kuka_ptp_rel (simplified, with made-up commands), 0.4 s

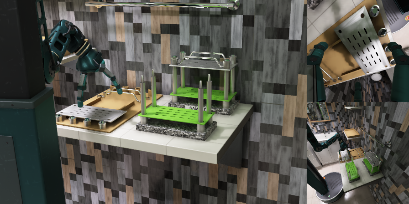R joints -4 -3 113 -42 -94 -107, 397 -56 90, 10 -4 -99, -24 97 -6, 148, tips 0 -88 151, 76 44 150, -76 44 150. Torso joints 766. Base. Camera -945 -521 525, 93 18 -32, 18 -98 -3

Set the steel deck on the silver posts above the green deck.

PTP_REL {A1 -0.83, A2 -0.27, A3 -4.15, A4 -0.12, A5 2.79, A6 3.52}
